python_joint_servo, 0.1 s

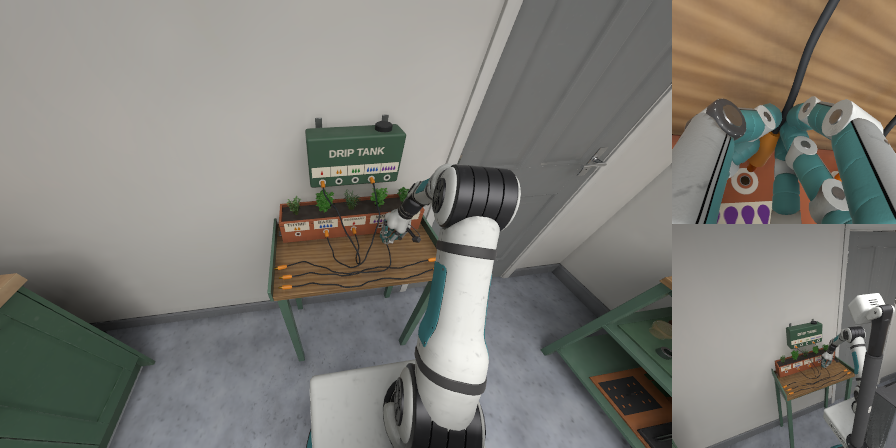R joints 20 34 95 26 51 -97, 633 -116 56, 15 31 -94, 46 82 34, 5, tips 0 -17 148, 16 -5 147, 5 1 149, -3 8 151, -24 -10 146. Torso joints 580. Base. Camera 24 174 732, 72 -10 -68, -14 -99 0
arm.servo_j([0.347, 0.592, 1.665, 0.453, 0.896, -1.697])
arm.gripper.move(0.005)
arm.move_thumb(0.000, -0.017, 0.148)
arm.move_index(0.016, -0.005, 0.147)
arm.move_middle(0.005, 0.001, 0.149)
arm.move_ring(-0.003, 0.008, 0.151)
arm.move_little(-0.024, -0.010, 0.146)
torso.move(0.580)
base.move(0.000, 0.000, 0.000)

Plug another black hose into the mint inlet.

arm.servo_j([0.332, 0.642, 1.575, 0.420, 0.952, -1.665])
arm.gripper.move(0.001)
arm.move_thumb(0.000, -0.010, 0.145)
arm.move_index(0.009, -0.003, 0.144)
arm.move_middle(-0.002, -0.003, 0.146)
arm.move_ring(0.001, -0.002, 0.146)
arm.move_little(-0.021, -0.007, 0.144)
